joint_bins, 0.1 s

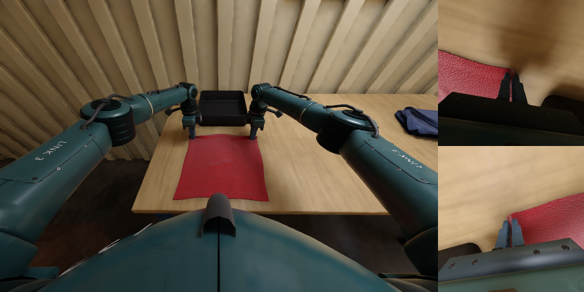R joints 76 13 -84 41 82 -87 -61, 596 -157 815, -11 1 -99, -99 3 11, 6. L joints 81 4 -102 31 99 -83 -65, 600 121 814, -12 1 -99, 99 -3 -12, 6. Torso joints 365. Base. Head 0 48. Camera 106 0 1291, 67 0 -74, 0 -100 0

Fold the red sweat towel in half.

128 129 128 130 128 128 129 2 128 131 128 134 127 129 131 17 128 128 128 128 128 128
